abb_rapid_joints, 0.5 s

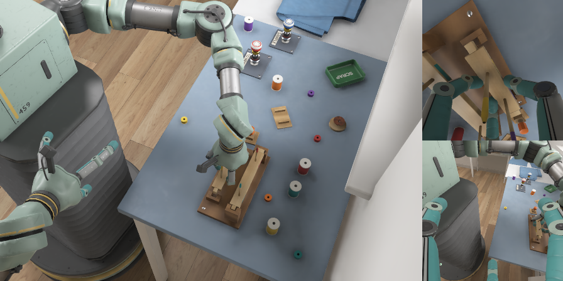R joints 60 38 -25 116 -87 107 -128, 355 -89 346, -32 84 -45, 91 14 -39, 142, tips 0 -82 147, 71 41 147, -71 41 147. L joints 90 32 -101 85 -119 98 -147, 550 190 68, -4 3 -100, -98 -17 3, 34, tips 0 27 147, 21 -12 145, -21 -12 146. Torso joints 324. Camera 844 -335 1184, -29 44 -85, 83 56 0
T_ROB_R: MoveAbsJ [60.0,37.8,-24.7,115.8,-87.3,106.9,-128.0], vmax, fine, tool0;
T_ROB_R: g_MoveTo 142.1;
T_ROB_R: Set_thumb [0.0,-81.8,146.7];
T_ROB_R: Set_index [70.7,40.8,146.7];
T_ROB_R: Set_middle [-70.7,40.8,146.7];
T_ROB_L: MoveAbsJ [89.5,31.6,-100.8,84.8,-118.8,97.9,-147.1], vmax, fine, tool0;
T_ROB_L: g_MoveTo 34.5;
T_ROB_L: Set_thumb [0.0,27.3,146.6];
T_ROB_L: Set_index [20.8,-12.3,145.2];
T_ROB_L: Set_middle [-20.9,-12.5,145.8];
Set_torso [323.9];

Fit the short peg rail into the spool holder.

T_ROB_L: MoveAbsJ [88.0,30.7,-102.2,84.5,-120.4,96.9,-146.0], vmax, fine, tool0;
T_ROB_L: g_MoveTo 19.1;
T_ROB_L: Set_thumb [0.0,18.4,143.6];
T_ROB_L: Set_index [20.6,-7.5,144.2];
T_ROB_L: Set_middle [-21.4,-7.5,145.2];
